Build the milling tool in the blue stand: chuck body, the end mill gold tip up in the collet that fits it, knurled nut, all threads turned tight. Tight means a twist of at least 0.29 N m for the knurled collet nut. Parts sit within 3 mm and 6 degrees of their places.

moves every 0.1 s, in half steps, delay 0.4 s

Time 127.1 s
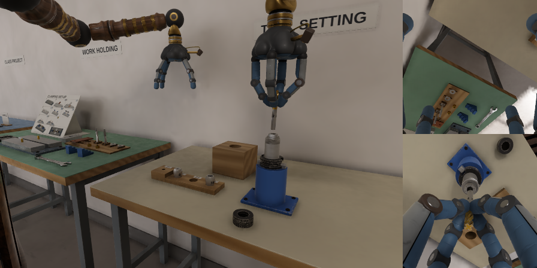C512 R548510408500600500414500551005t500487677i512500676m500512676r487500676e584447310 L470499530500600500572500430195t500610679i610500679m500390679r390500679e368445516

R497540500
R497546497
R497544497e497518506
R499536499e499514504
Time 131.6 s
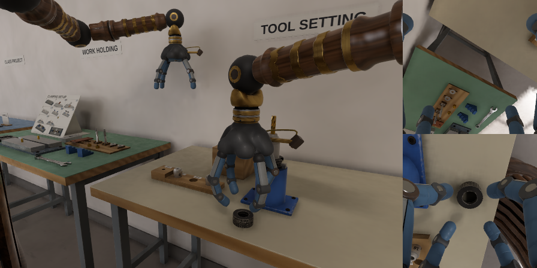C512 R524564383500600500406500467074t500454679i547500679m500547679r453500679e577471296 L470499530500600500572500430195t500610679i610500679m500390679r390500679e368445516

hold
R499514499
R499532499
R499544499
R499546499t500503500i498500500m500497500r503500500
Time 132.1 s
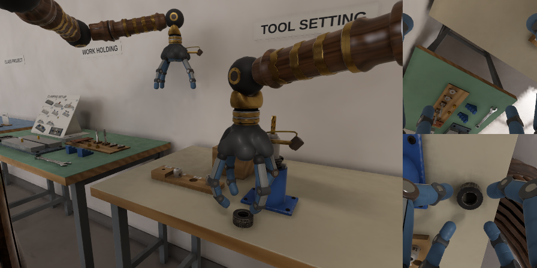C512 R524564383500600500406500466074t500454679i547500679m500547679r453500679e577471296 L470499530500600500572500430195t500610679i610500679m500390679r390500679e368445516

R500538497t500509500i492500500m500492500r508500500
R500526497t500513500i488500500m500488500r512500500
R499512499t500513500i488500500m500488500r512500500
R499502499t500513500i488500500m500487500r512500500
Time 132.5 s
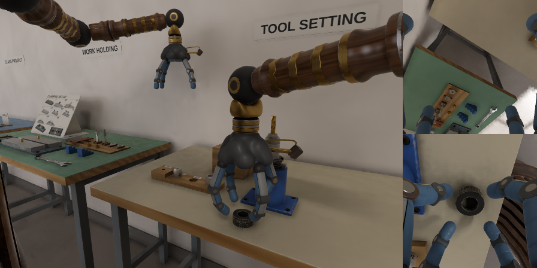C512 R524569383500600500406500466074t500454679i547500679m500547679r453500679e576474297 L470499530500600500572500430195t500610679i610500679m500390679r390500679e368445516

Rt500506500i489500500m500489500r511500500
Rt500499499i499500500m500500499r502500500
Rt500510495i488500494m500486493r512500494
Rt500520490i476500486m500475486r524500486
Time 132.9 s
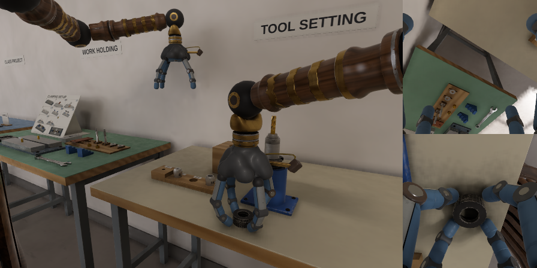C512 R524577383500600500406500466051t500466679i537500679m500537679r463500679e575477297 L470499530500600500572500430195t500610679i610500679m500390679r390500679e368445516

Rt500526486i467500480m500466480r533500480
Rt500524487i468500481
Rr531499482
hold
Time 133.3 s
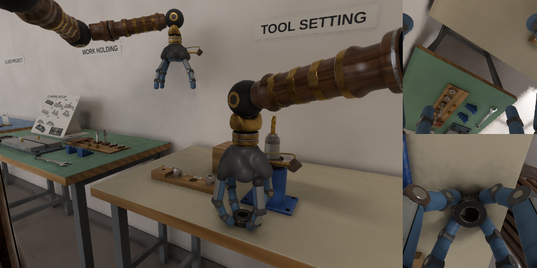C512 R524577383500600500406500466046t500468679i533500680m500533679r468500680e575477297 L470499530500600500572500430195t500610679i610500679m500390679r390500679e368445516

R499498499
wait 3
R499480499500492500500
R499458499500484500500
R500438500500474500500
R500426500500468500500
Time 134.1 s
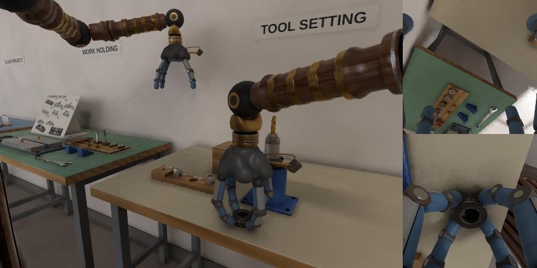C512 R524577383500600500406500466043t500470679i531500678m500532679r469500678e575477297 L470499530500600500572500430195t500610679i610500679m500390679r390500679e368445516

R501422501500466500500
R503422503500464500500
R504422504499464501500
R506424505499464501500
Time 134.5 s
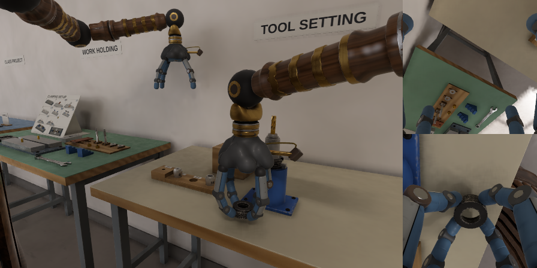C512 R524569383500600500410500456043t500470679i531500678m500532679r469500678e577470298 L470499529500600500572500430195t500610679i610500679m500390679r390500679e368445516

R507424507500464500500
R509424508500464500500
R510424512500464500500
R513426515500464500500
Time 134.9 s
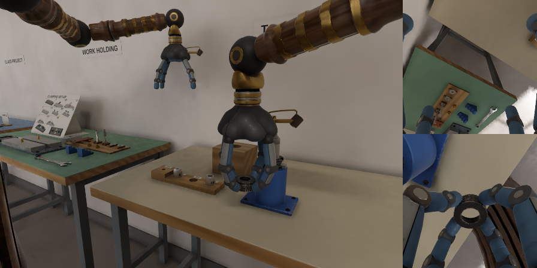C512 R525552384500600500425500433043t500470679i531500678m500532679r469500678e582453301 L470499530500600500572500430195t500610679i610500679m500390679r390500679e368445516

R516428518499466501500
R521430522500466503500
R525434526501464501500
R530438530500464500500
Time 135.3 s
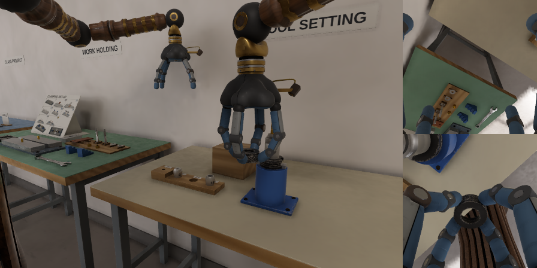C512 R527535386501600500447500415043t500470679i531500678m500532678r469500678e583437303 L470499530500600500572500430195t500610679i610500679m500390679r390500679e368445516

R537446537500464500500
R540456542500464500500
R546470548500466500500e501488531
R547484549500466500500i468501482m499467482r531498482e503494535
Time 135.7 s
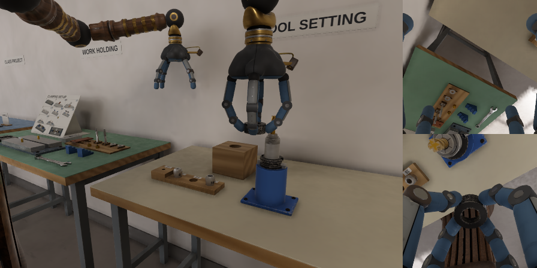C512 R531520391500600500471500404042t500470679i531500678m500532678r469500678e582424303 L470499530500600500572500430195t500610679i610500679m500390679r390500679e368445516

R542496543501470499500
R531504531501478499500
R516504515501488499500
hold
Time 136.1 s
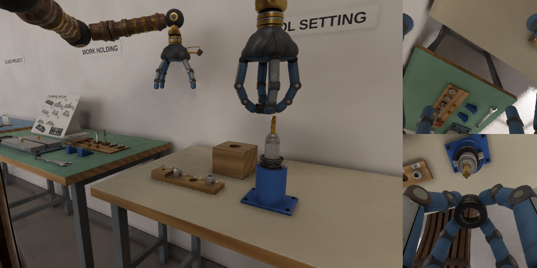C512 R540511400500600500498500400042t500470679i531500678m500532678r469500678e582419307 L470499530500600500572500430195t500610679i610500679m500390679r390500679e368445516

hold
hold
hold
hold
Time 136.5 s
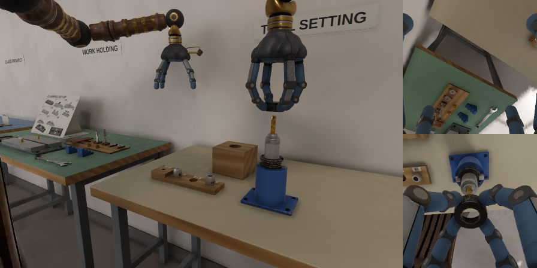C512 R548511408500600500515500401043t500470679i531500678m500532679r469500678e583420312 L471499530500600500572500430195t500610679i610500679m500390679r390500679e368445516

R499500499
hold
hold
hold
R497506500
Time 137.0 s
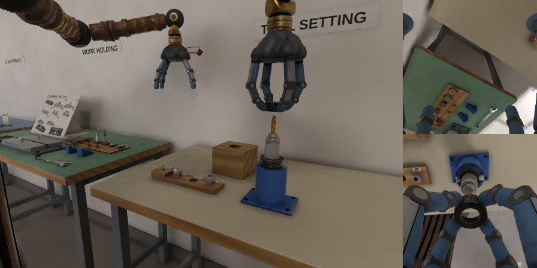C512 R548511408500600500515500401043t500470679i531500678m500532679r469500678e583420312 L470499530500600500572500430195t500610679i610500679m500390679r390500679e368445516

R499514501
R499516501
R499518499
R497532497
R498548496e503526511
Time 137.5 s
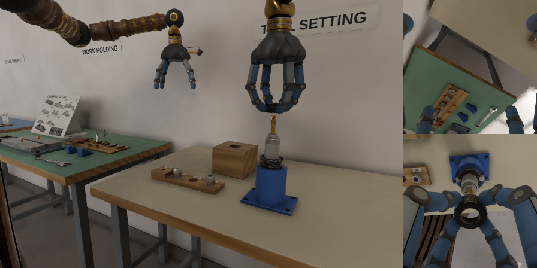C512 R547513408500600500515500401043t500470679i531500678m500532679r469500678e583421312 L470499529500600500572500430195t500610679i610500679m500390679r390500679e368445516

R500552497t500523488m500467482r532499482
R500548497
R499536499
R499524499
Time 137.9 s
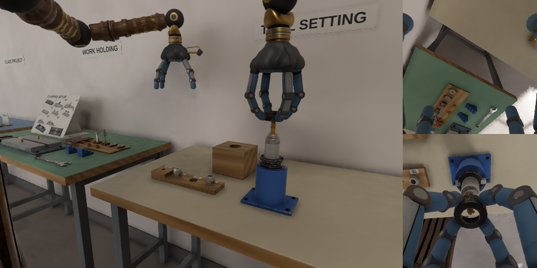C512 R547517409500600500515500401043t500470679i531500678m500532679r469500678e583425313 L470499530500600500572500430195t500610679i610500679m500390679r390500679e368445516

R499518499
R499516499
hold
R500504497
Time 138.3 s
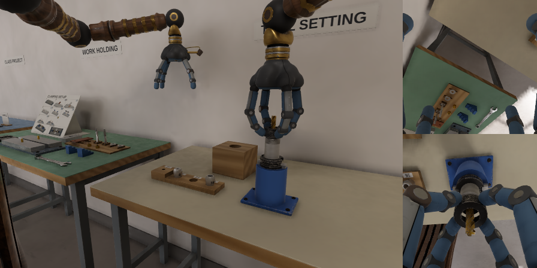C512 R547529409500600500515500401043t500470679i531500678m500532679r469500678e584431315 L470499530500600500572500430195t500610679i610500679m500390679r390500679e368445516

hold
hold
R499498499
hold
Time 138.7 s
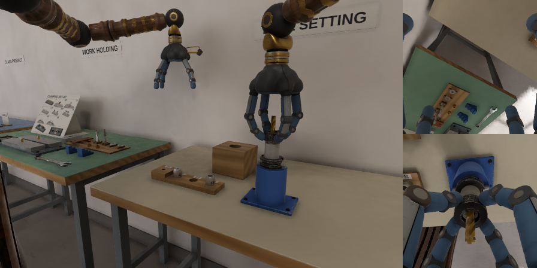C512 R547531409500600500515500401042t500471679i531500678m500532679r469500678e584433315 L470499529500600500572500430195t500610679i610500679m500390679r390500679e368445516

hold
hold
hold
hold
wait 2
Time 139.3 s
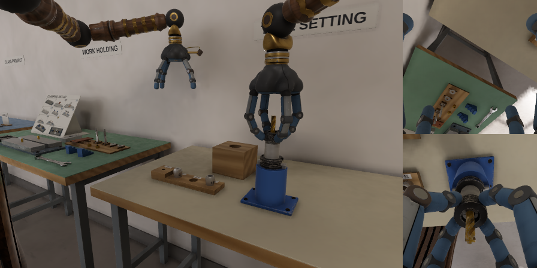C512 R547531409500600500515500401043t500471679i531500678m500533679r469500678e584433315 L470499529500600500572500430195t500610679i610500679m500390679r390500679e368445516

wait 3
Ri468499482m501467482r532500481
R499498499500502500500
R499500499500520500500t500522489i470499483m501468483r531500482
R500504497500542500500t500521489m500469483r530499483
R500504497500566500500
R500504497500584500500e500518503
R500504497500592500500i470501484m499470484r529498484
R499502499500594500500e501520501
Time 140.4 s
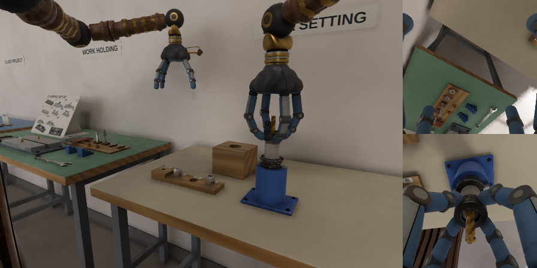C512 R547531409500600500505500400042t500471679i531499678m501532679r469501678e584433315 L470499530500600500572500430195t500610679i610500679m500390679r390500679e368445516

R499502499500596500500
R497504497500596500500e501518499
R497502497500598500500
R499502499500598500500e500524500
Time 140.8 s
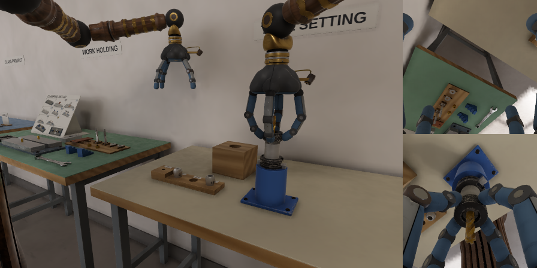C512 R547531409500600500446500416043t500470679i532499678m501532679r469501678e584436314 L470499530500600500572500430195t500610679i610500679m500390679r390500679e368445516

R499504499501598501500e499520501
R496502499501598501500t500520490i470501484m498470484
R496502499500598500500
R497502500500598500500i471502484
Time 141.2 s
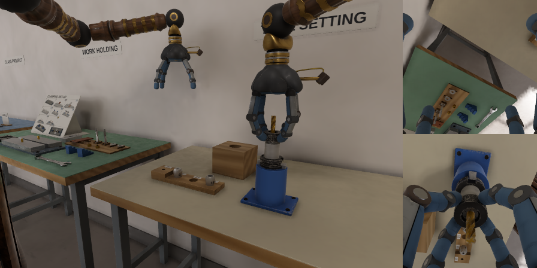C512 R548531408501600500403500474043t500470679i532499678m501532679r469501678e584440313 L470499529500600500572500430195t500610679i610500679m500390679r390500679e368445516

R497502500500598500500e499526501
R497502500501598501500
R497502500501598501500e497524500
R497502500500598500500
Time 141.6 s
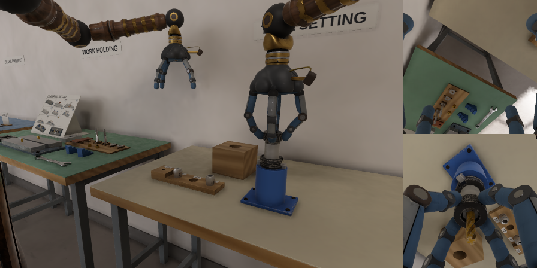C512 R548531408500600500411501545043t500470679i532499678m501532678r469500678e584444312 L471499529500600500572500430195t500610679i610500679m500390679r390500679e368445516

R499502501501598499500
R499502501501598499500e497528500
R499502501500598500500
R499502501500598500500
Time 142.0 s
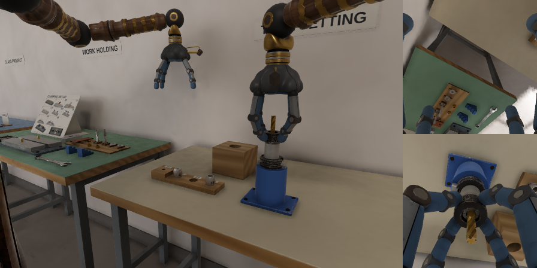C512 R547531408500600500465500594043t500470679i531500678m500532678r469500678e583449311 L470499529500600500572500430195t500610679i610500679m500390679r390500679e368445516

R499502501503598500500e494530500
R499502501501598499500
R500502500501598499500
R500502500501598499500e493532502
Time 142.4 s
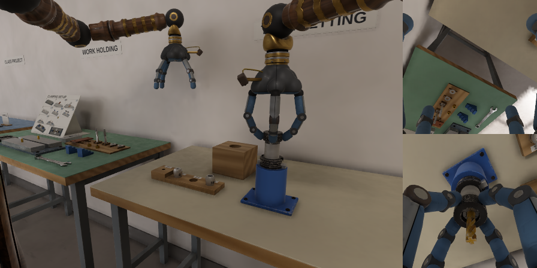C512 R547531408500600499537501593043t500470679i531500678m500532678r469500678e583454311 L470499529500600500572500430195t500610679i610500679m500390679r390500679e368445516

R500502500501600499500
R500502500500598500500e493532502
R500502500500598500500
R500502500501598499500e490536502
